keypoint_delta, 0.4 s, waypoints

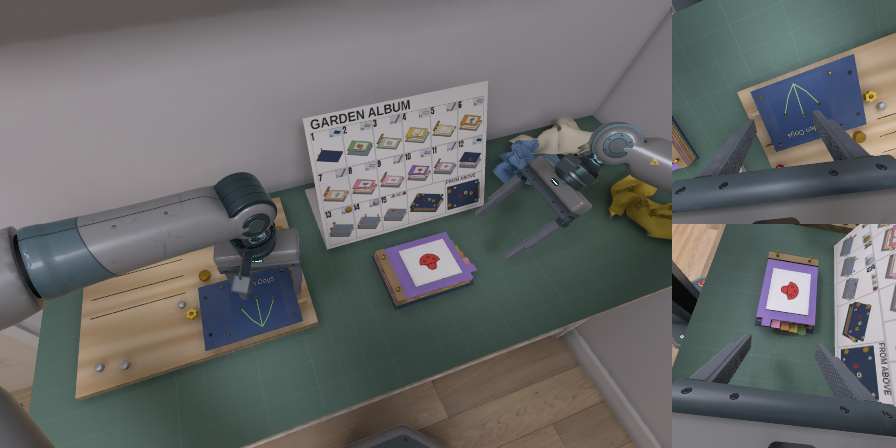R 353 638 428, -55 82 -18, -31 0 95, 104. L -117 637 293, 0 100 0, -99 0 -12, 92. Base. Camera 1522, 1 82 57, 100 -1 0

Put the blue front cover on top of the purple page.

R500500500 L465506492505500477495500520 B500500500
